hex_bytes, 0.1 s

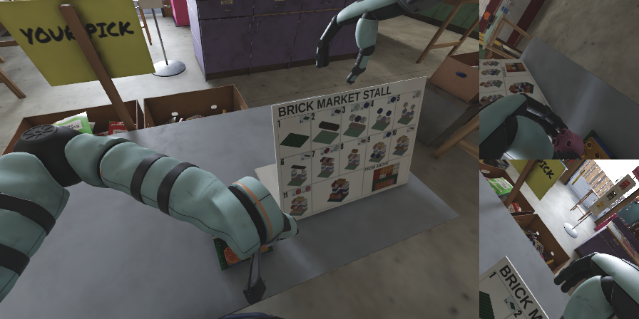R 167 151 333, 0 100 0, -49 0 87, 52, tips 13 7 104, 18 71 105, 3 71 105. L 66 405 132, -20 98 8, -93 -16 -34, 24, tips 12 -20 104, 17 -57 105, 3 -57 105. Base. Camera 1273, 1 77 64, 100 -2 0

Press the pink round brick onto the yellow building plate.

8008008008008008005B4800800800800800800800800800804808847800800800E1E800800800800800800800800800800800800
